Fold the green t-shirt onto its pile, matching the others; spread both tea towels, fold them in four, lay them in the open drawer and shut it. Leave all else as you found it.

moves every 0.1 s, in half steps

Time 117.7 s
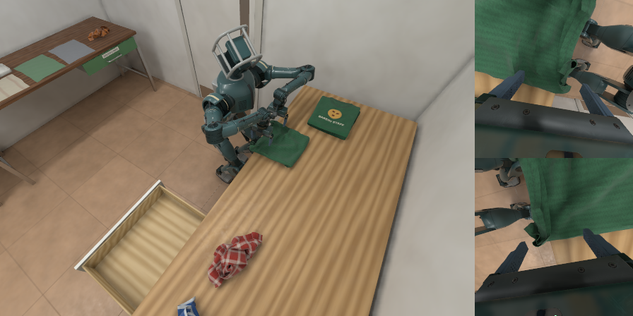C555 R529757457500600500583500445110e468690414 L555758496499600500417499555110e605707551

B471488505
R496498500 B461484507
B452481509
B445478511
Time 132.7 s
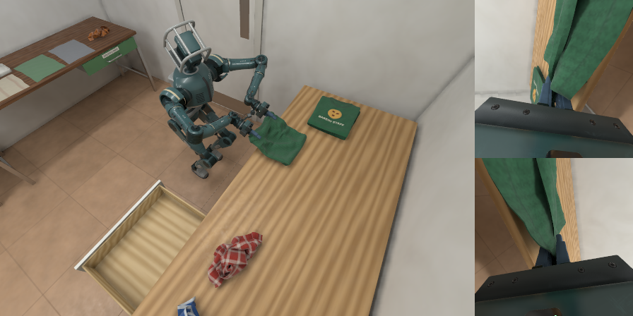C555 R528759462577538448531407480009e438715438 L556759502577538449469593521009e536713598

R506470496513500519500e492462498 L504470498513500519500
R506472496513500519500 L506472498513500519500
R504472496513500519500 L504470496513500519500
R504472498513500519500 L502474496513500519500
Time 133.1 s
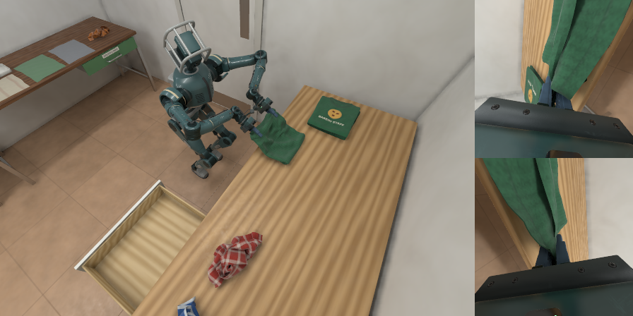C555 R530753461571552453544415471009e436708437 L557753502571552453456585529009e536706599

R504472498513500519500 L504472496513500519500
R504472498515500519500 L504470498513500519500
R504472498515500519500 L502470498513500519500
R504472498513500519500 L502472498513500519500
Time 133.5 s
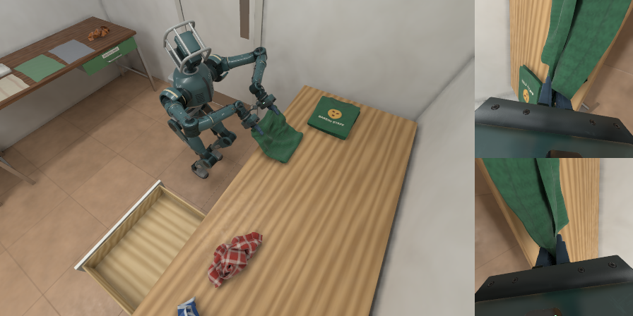C555 R530747460563566458555425463009e436703438 L557747501563566458445575537009e534701598

R504472496513500519500 L504470498513500519500
R504472496513500521500 L504470498513500519500
R502472498513500521500 L502470498513500519500
R502468500513500519500 L502470498513500519500
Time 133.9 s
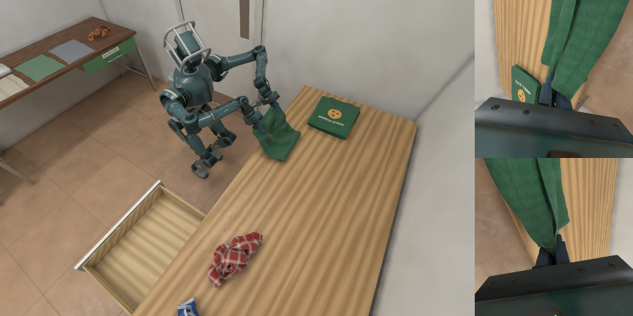C555 R531741460552578465565437457009e438700441 L558741500553577465436564543009e533697595

R500468498513500517500 L500468500513500519500
R500468500513500517500 L498466500513500517500
R500468500511500520500e515478519 L498466500513500517500e491478476
R500466500511500520500 L500466500513500517500e489478474
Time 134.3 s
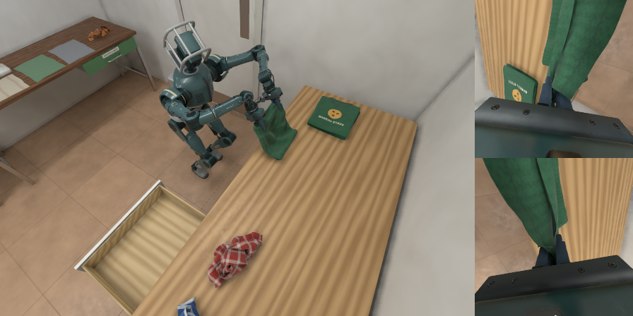C555 R531734460542587472572450452009e441696444 L558734500542586472428550548009e532693591

R500468500513500519500 L500466500513500519500e489482472
R500468500513500517500 L500468500511500520500
R500468500511500516500 L500470500511500518500
R498480500507500512500 L498480502
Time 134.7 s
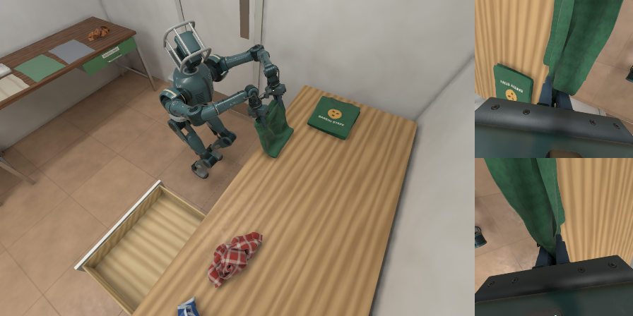C555 R531727460530593480578464449009e445693449 L558727500530593480422536552009e530690585

hold
L500498500
hold
hold
R500500500
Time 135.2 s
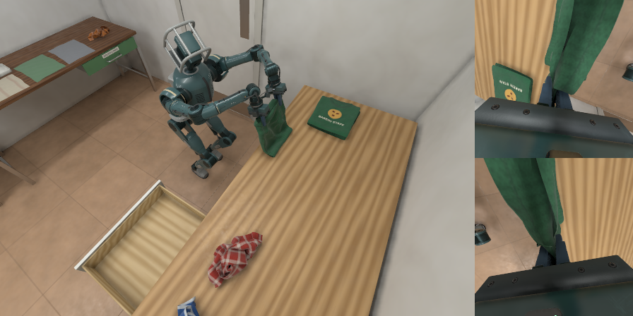C555 R531726460528594481579466448009e446693450 L558726500529594481422535552009e529689584

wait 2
R500498500 L500498500
R500488500e498486500 L500488502e500486498
R500472500e498470500 L500472500e500470498
R498456500e500458500 L500456500e500458498
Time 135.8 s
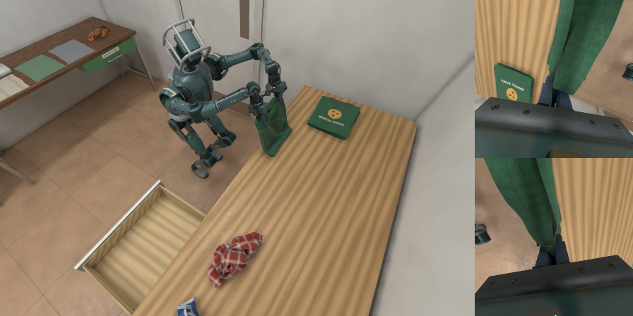C555 R531722460528594481579466448009e446690450 L558722500529594481422535552009e529687584

R498448500e500452502 L500448500e498452496
R500450500e500454502 L500450502e498454496
R500454500e500458502 L498454502e500458498
R500458500e500458500 L498458500e500458498
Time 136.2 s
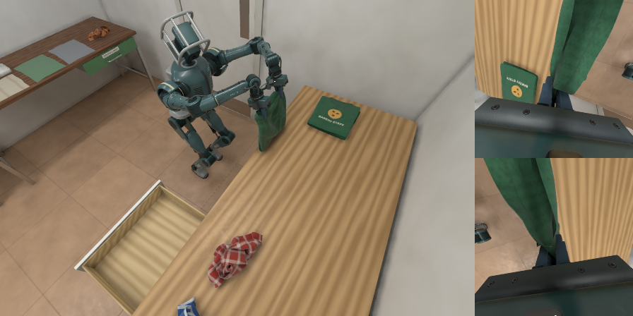C555 R531712460528594481578466448009e446680450 L558712501529594481422535552009e529677584

R500460500e500458500 L500460500e500458498
R500456500e500456500 L500458500e500456498
R500454502e500456500 L500456500e500456498
R500456502e500456500 L500456500e500456498
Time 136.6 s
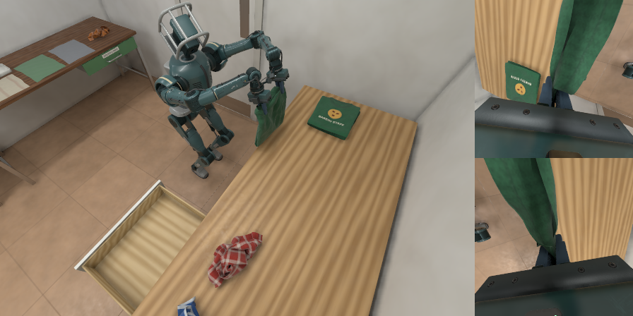C555 R531703460528594481578466448009e446671450 L558703500529594481422535552009e529668584

R500458500e500456500 L500456500e500456498
R500464500e500460498 L500462500e500460500
R498474500e498466496 L500474500e502466500
hold
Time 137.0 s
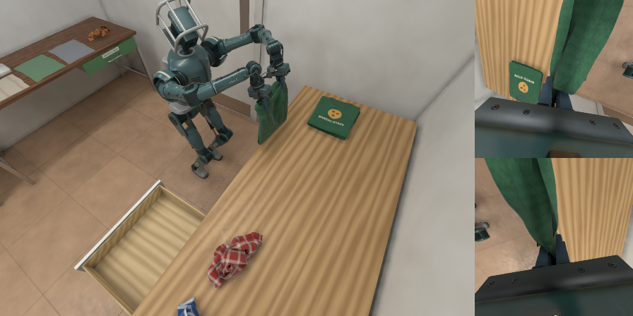C555 R531696460528594481579466448009e446663450 L558696500529594481422535552009e529660584

R500498500
hold
hold
hold
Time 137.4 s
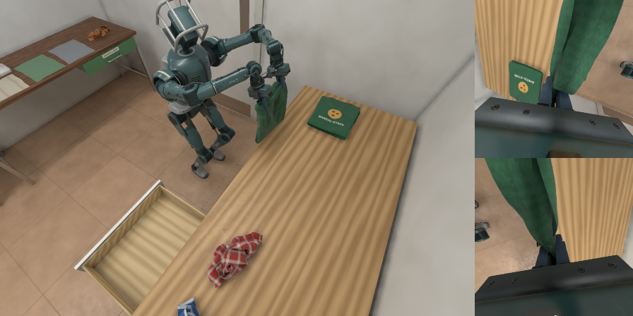C555 R531696460528594481579466448009e446662450 L558696500529594481422535552009e529659584

hold
hold
hold
hold
